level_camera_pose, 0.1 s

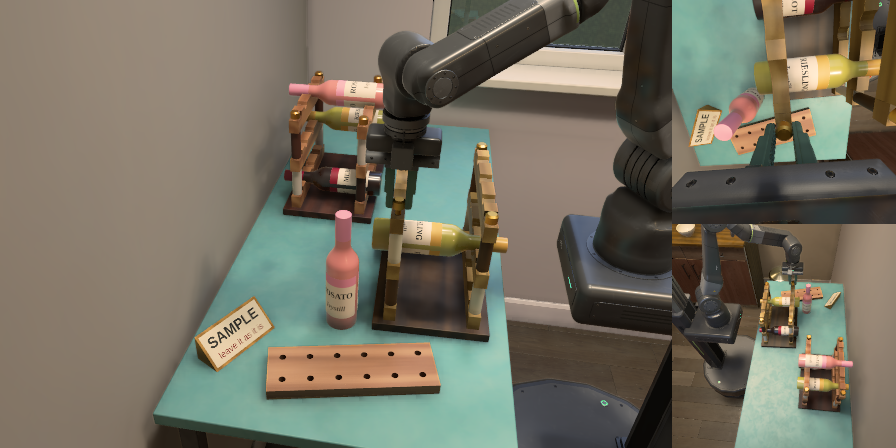R 108 490 811, 0 100 0, 99 0 -15, 20. Base. Camera 757, 1 55 83, 100 -1 0
R527622453500600500599500485020 B500500500

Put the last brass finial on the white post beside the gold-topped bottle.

R527625453500600500599500485000
